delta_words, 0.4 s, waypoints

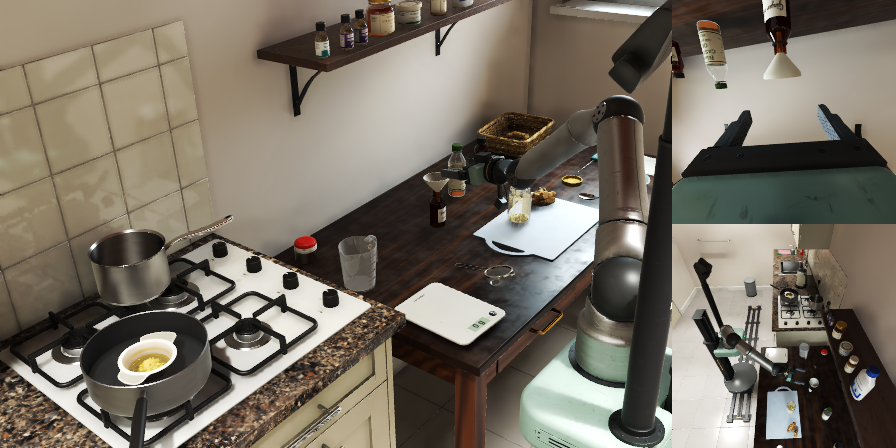R 276 860 1918, -58 23 78, -80 0 -60, 93. Base. Camera 1071, -3 47 88, 100 7 0

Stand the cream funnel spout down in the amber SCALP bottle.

R right 1 up 4 tipaway 0 B500500500
